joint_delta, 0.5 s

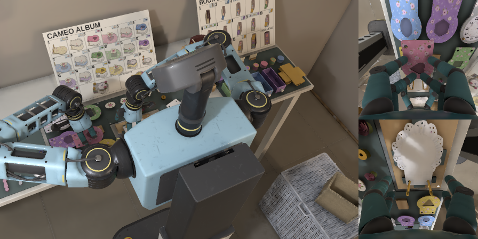R joints 90 16 -111 106 -96 60 91, 363 35 40, -1 16 -99, -100 0 1, 104, tips 19 -60 132, 19 60 132, -19 60 132, -19 -60 132. L joints 100 68 -114 130 -90 66 61, 360 187 96, 0 -21 -98, 100 0 0, 37, tips 19 26 131, 19 -28 131, -19 -11 127, -19 11 127. Torso joints 691. Base. Camera -371 351 1204, 48 -36 -80, -46 -88 12

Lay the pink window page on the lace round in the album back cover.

R530559513448575563213460t500523488i500480492m500478490r500522490 L488301521466488465670485t500490498i500518495m500501499r500499499 T501 B500500500
